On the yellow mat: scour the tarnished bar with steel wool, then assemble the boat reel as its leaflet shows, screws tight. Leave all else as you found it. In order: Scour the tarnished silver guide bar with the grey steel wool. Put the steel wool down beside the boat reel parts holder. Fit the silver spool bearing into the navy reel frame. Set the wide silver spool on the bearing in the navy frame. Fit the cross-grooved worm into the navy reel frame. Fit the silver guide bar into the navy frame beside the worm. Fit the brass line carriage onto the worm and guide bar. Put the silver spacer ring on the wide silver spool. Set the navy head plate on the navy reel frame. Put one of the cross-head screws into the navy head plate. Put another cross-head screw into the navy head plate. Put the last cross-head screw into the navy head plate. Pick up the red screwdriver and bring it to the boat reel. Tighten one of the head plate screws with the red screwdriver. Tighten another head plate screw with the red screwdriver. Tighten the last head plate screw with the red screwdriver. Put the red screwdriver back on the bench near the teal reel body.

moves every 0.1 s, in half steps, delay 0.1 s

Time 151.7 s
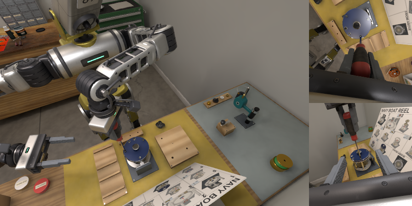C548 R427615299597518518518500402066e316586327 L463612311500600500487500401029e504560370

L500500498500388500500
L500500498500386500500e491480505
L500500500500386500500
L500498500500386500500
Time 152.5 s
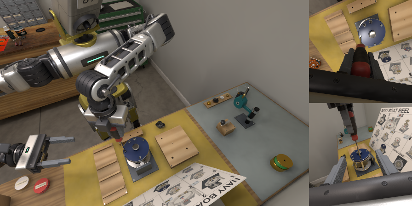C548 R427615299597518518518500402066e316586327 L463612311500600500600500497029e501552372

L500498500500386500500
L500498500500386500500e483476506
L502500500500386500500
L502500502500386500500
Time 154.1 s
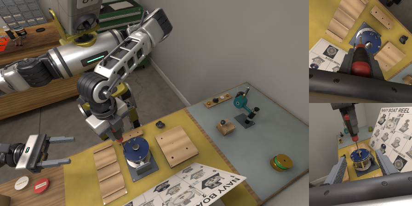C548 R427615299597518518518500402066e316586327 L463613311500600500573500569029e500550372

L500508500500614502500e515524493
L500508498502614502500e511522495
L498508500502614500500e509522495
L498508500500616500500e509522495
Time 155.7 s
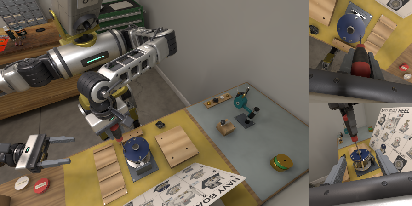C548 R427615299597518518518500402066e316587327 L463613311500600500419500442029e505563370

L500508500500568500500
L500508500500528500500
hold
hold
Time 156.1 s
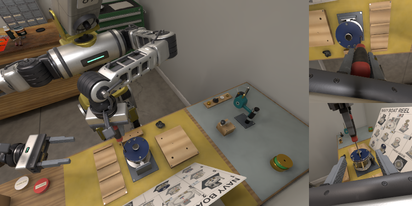C548 R427615299597518518518500402066e316587327 L463613312500600500401500488029e506565369

L500498498500482502500
L500490498500458502500
L500488500500428500500e496486502
L498492500500402500500e496482504
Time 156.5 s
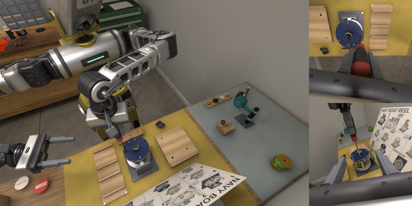C548 R427615299597518518518500402066e316587327 L463613311500600500403500474029e506565369

L498498500500388500500e496482504
L500500500500386500500
L500500500500388500500
L500500498500388500500e494484503
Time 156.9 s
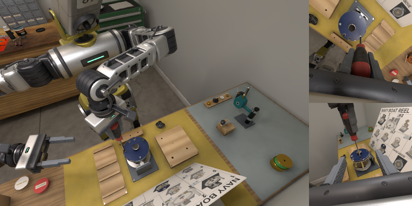C548 R427615299597518518518500402066e316586327 L463612311500600500448500414029e505561370

L500500498500386500500
L500498498500386500500e492480503
L500500500500386500500
L500500498500386500500
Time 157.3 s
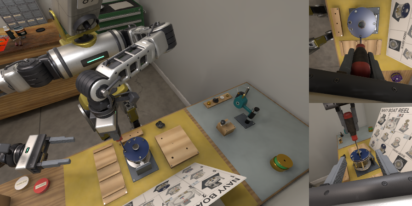C548 R427615299597518518518500402066e316587327 L463612311500600500528500404029e504558371

L500500500500386500500e492480503
L500498498500386500500
L500498500500386500500e489478505
L502500500500388500500
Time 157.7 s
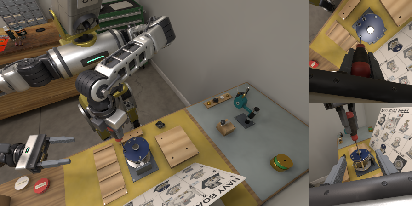C548 R427615299597517518518500402066e316586327 L463612311500600500590500457029e502554371

L502500500500388500500e487478507
L502500500500386500500
L502498500500386500500
L502498500500386500500e485476507
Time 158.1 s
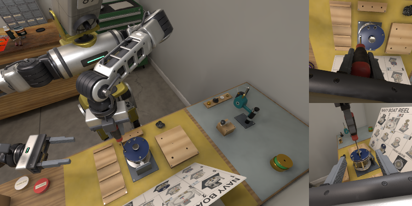C548 R427615299597518518518500402066e316587327 L463612311500600500593500538029e500550373

L502500500500386500500
L500500502500386500500
L500500502500388500500e479474508
L500500502500392498500e483480506
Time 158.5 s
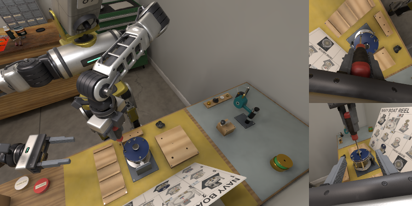C548 R427615299597517518518500402066e316587327 L464612311500600500534500594029e497546374

L500506500500416498500
L500516500500452500500
L500514500500516500500
L500508500500574500500
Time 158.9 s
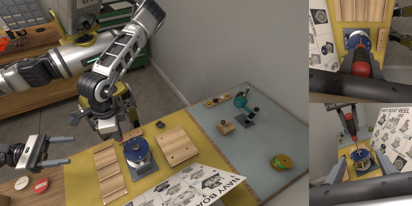C548 R427615299597518518518500402066e316586327 L464613311500600500475500597029e494543374

L500508498500604500500
L500508498500612502500
L500508498500612502500e519526494
L500508498500612502500e513522493
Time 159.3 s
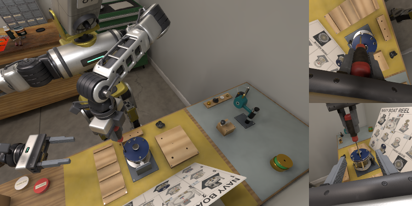C548 R427615299597518518518500402066e316586327 L463613311501600500538500593029e498548373

L498508498500612500500e513524493
L498508498500612500500e515526493
L500508500500612502500e513524491
L500508500502612502500e515524495
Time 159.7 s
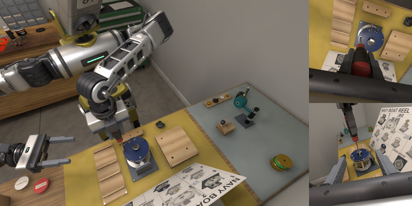C548 R427615299597518518518500402066e316587327 L463613311501600500593499537029e501552372

L498508500500612500500e511524493
L498508500500612500500e509520495
L500508500500612502500e509522493
L500508500502614502500e511524495
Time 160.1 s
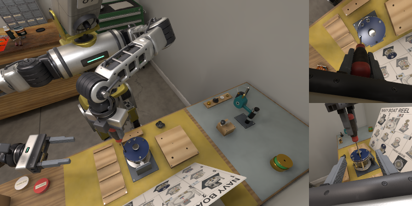C548 R427615299597518518518500402066e316587327 L463613311501600500592499460029e503556371

L500508500500614500500e509522495
L498508502500608500500e508520497
L500508500500572500500e504514496
hold
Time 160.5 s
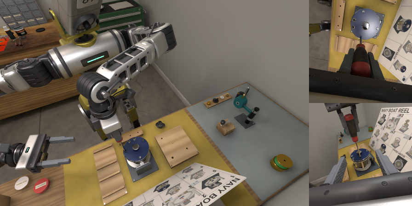C548 R427615299597518518518500402066e316587327 L463613311500600500538500408029e504559370

hold
hold
L500508500500554500500
L500508500500592500500
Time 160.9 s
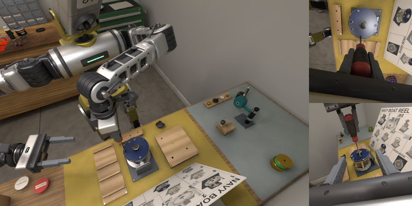C548 R427615299597518518518500402066e316587327 L463613311500600500528500404029e504560370

L500508500500572500500
L500508500500534500500
hold
hold
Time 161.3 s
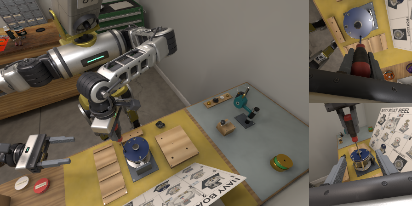C548 R427615299597518518518500402066e316587327 L463613311500600500487500401029e505562370

L500488500500488500500e498486504
L502474500500464500500e493476505
L502472498500432500500e493478505
L504490496500408500500e494484503
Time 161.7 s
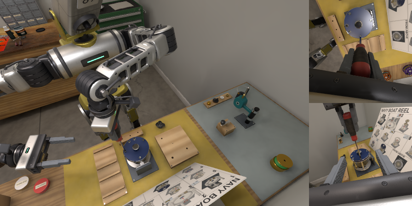C548 R427615299597518518518500402066e316587327 L463611311500600500499500400029e504560370

L509498495500396500500e496486504
L515500493500394500500e498486504
L517500492500394500500e497486506
L521500490500394500500e497488506
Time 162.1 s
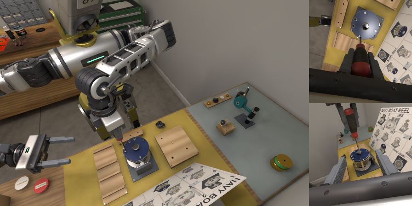C548 R427615299597518518518500402066e316586327 L465610310500600500565500424029e503557371

L523500490500394500500e497488506
L523498490500394500500e498488504
L525498490498394500500e500490504
L525500488498394500500e498490504
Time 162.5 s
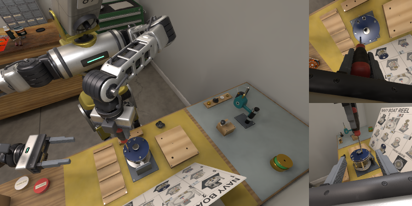C548 R427615299597518518518500402066e316587327 L469610308500600500600500492029e503554372

L527500491500394500500e496490502
L525500490500394500500e494490499
L523498492500394500500e494488501
L521500492500394500500e494490503
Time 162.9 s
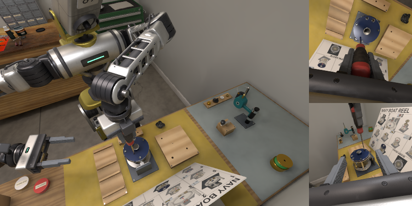C548 R427615299597518518518500402066e316586327 L475610306500600500576500565029e502552373

L519500494500394500500e492490501
L515500495500394498500e492488503
L510498497498392498500e490484503
L506500499498400500500e490486503
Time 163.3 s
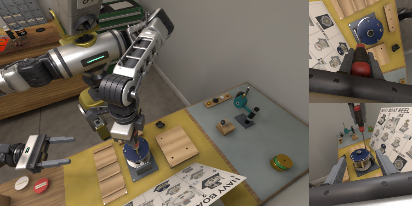C548 R427615299597518518518500402066e316586327 L479610305500600500509500600029e500550373

L502500500500438500500
L500498500500476500500
hold
hold
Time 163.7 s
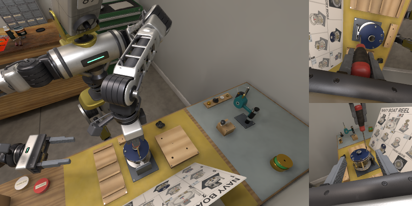C548 R427615299597518518518500402066e316587327 L480610304500600500461500592029e499548374

L500506500
L502512500500498500500
L502516500500486500500
L500518500500482500500
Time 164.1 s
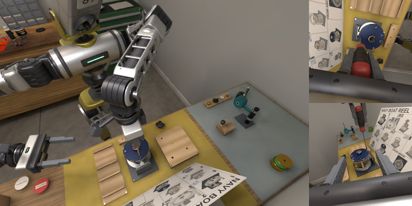C548 R427615299597518518518500402066e316587327 L480611304500600500461500592029e499548373

L498514500500526500500
L500508498500580500500e510514497
L500508498500606500500e515518495
L500506498500612502500e515518495
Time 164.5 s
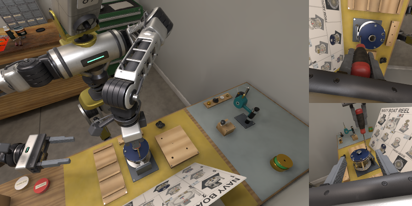C548 R427615299597518518518500402066e316587327 L480612304501600500479500598029e500550373

L500506498500614502500
L500506496502614502500
L498506498502612500500e507518495
L498506498500612500500
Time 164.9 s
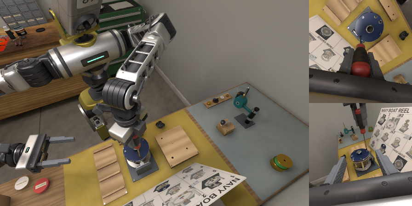C548 R427615299597518518518500402066e316587327 L480613304500600500557500582029e503554372

L498506500500614500500
L498506500500614502500e508514497
L498506500502614502500
L498506500502614502500
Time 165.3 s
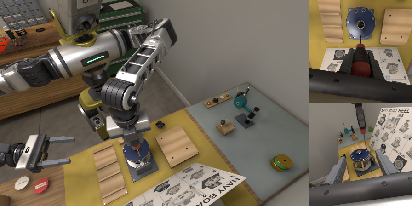C548 R427615299597518518518500402066e316586327 L479613304501600500599500515029e504557372

L498506500500614502500e508516497
L498506502500614502500
L498506502500614500500
L498506502502612500500e504512498
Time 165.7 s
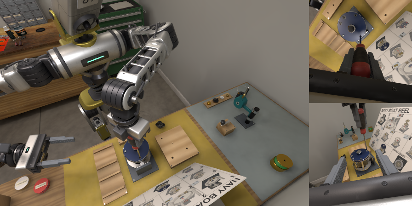C548 R427615299597518518518500402066e316587327 L479613304500600499578500437029e506560371

L500506502502612500500
L500506502502614500500
L500506502502614502500e506514499
L502506502502614502500
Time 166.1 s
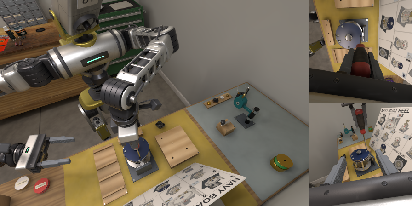C548 R427615299597518518518500402066e316587327 L479613304501600500507500400029e507562371

L500506502500614500500
L500506502500614500500e506512501
L502506500502612500500
L502506500502606502500
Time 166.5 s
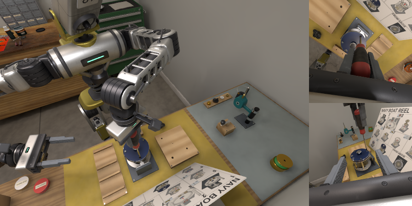C548 R427615299597518518518500402066e316586327 L479613305500600500432500427029e508564371

L502506500500568500500
L502506500500526500500e502502500
hold
L500506500
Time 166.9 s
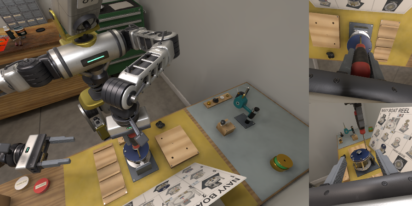C548 R427615299597518518518500402066e316586327 L479613305500600500405500468029e508566370

L500506500500498500500
L500498500500482500500
L500490500500460500500
L500488500500428500500e496486502
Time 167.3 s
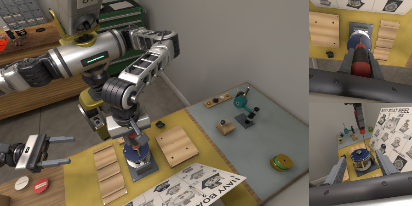C548 R427615299597518518518500402066e316587327 L479613305500600500407500463029e508566370

L498492500500402500500e494484501
L498498498500388500500e494486501
L498500498500386500500
L500500498500386500500
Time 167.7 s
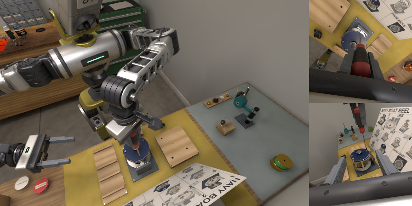C548 R427615299597518518518500402066e316587327 L479611305500600500448500415029e507563371

L500498498500388500500e496488504
L500498498500388500500
L500500498500386500500e494486501
L500502500500386500500
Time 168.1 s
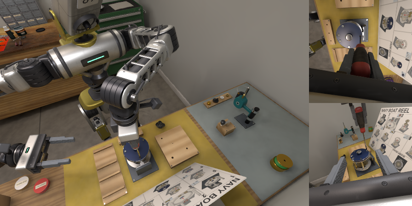C548 R427615299597518518518500402066e316586327 L479611304500600500528500404029e506561371

L500500498500386500500
L502500500500386500500e494486501
L502498500500386500500
L502498500500388500500e492482503
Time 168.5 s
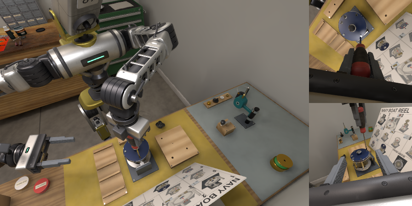C548 R427615299597518518518500402066e316586327 L479611304500600500590500457029e505558371

L502500500500388500500
L502500500500386500500
L502500500500386500500e492484503
L502500500500386500500
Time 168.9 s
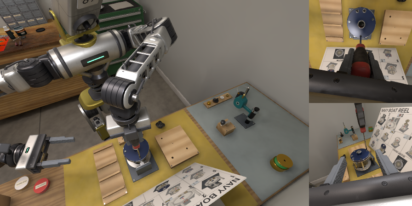C548 R427615299597518518518500402066e316587327 L479611304500600500593500537029e504556372

L500498500500386500500
L500500502500386500500e492482503
L502498502500386498500
L500498502500388498500
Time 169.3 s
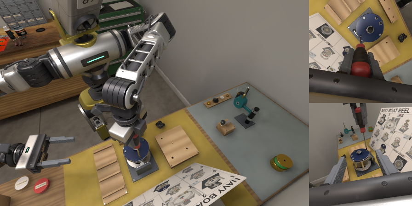C548 R427615299597518518518500402066e316586327 L480611304500600500534500594029e502552372

L500502502500392500500e487482505
L500508502498414500500
L500514502498452500500
L500512500500518500500
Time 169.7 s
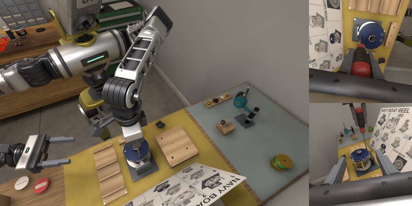C548 R427615299597518518518500402066e316586327 L480612304500600500461500592029e499548373

L500508498500578500500
L500508498500606500500e513520495
L500508498502612500500e510518497
L500508496502614500500e509520495
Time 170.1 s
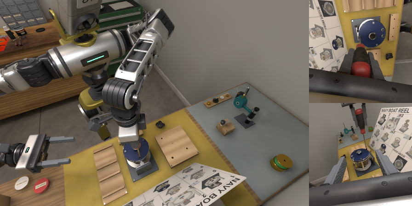C548 R427615299597518518518500402066e316586327 L480613304501600500499500600029e501551373

L500508498502616502500e511520495
L500508498500614502500e512520497
L498508498500614502500e512520497
L498508498500614500500e511520495
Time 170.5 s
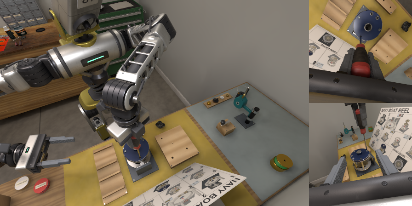C548 R427615299597518518518500402066e316586327 L480613304500600500572500569029e503554372

L498508498500614500500e508518497
L498508500500614502500e508516497
L498508500500616502500
L498508500500616502500
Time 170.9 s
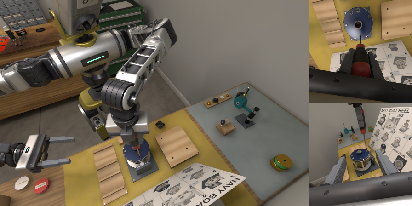C548 R427615299597518518518500402066e316587327 L479613304501600500600499495029e504557371

L498508500502614502500
L498508500502614500500e504516496
L498508502500614500500e506510499
L500508502500614502500e508510501
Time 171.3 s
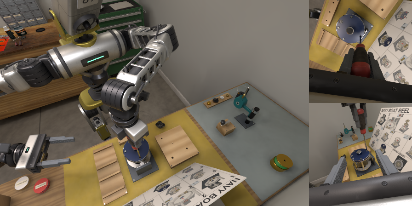C548 R427615299597518518518500402066e316586327 L479613304500600500564500423029e506560371

L500508502502614502500e506514499
L500508500502614500500e506518499
L500508502502614500500e506516499
L502508502502614502500e506514499
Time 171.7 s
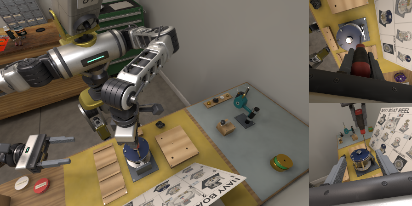C548 R427615299597518518518500402066e316586327 L479613304501600500487500401029e507562371

L502508502500616502500e508514499
L502508502500616500500e506514499
L502508500502606500500e504514500
L502506500502568500500
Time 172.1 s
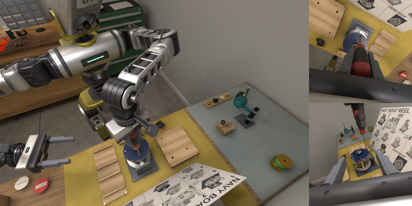C548 R427615299597518518518500402066e316587327 L479613305500600499418500442029e508564371

hold
hold
hold
L500498500500484500500
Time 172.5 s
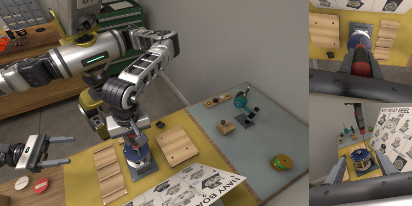C548 R427615299597518518518500402066e316587327 L479613305500600500405500468029e508565371

L500490500500460500500
L500488500500428500500
L498492500500402500500e494486501
L498498498500388500500e494486501
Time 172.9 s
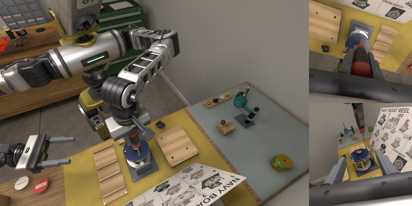C548 R427615299597518518518500402066e316587327 L479611305500600500418500442029e508564371

L500500498500386500500
L500500498500386500500e496490502
L500500498500386500500
L500498498500386500500e494486501
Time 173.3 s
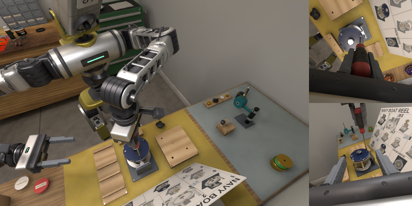C548 R427615299597518518518500402066e316587327 L479611304500600500487500401029e506562371

L500500498500388500500
L500500498500388500500
L500500498500386500500e494486503
L502500500500386500500
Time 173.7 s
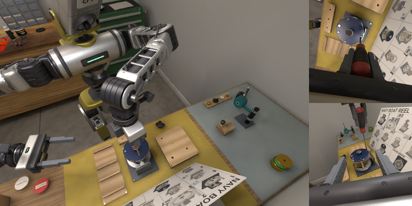C548 R427615299597518518518500402066e316586327 L479611304500600500564500424029e505560371

L502498500500386500500
L502498500500386500500e494484503
L502500500500386500500
L502500500500386498500
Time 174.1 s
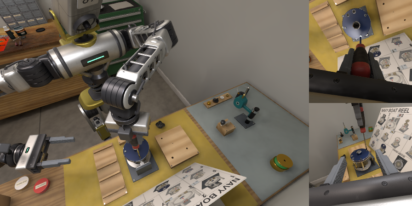C548 R427615299597518518518500402066e316586327 L479611304500600500600500497029e504557372

L502500500500388500500e492484503
L502500500500388500500
L500498502500386500500
L500500502500386500500e492484503
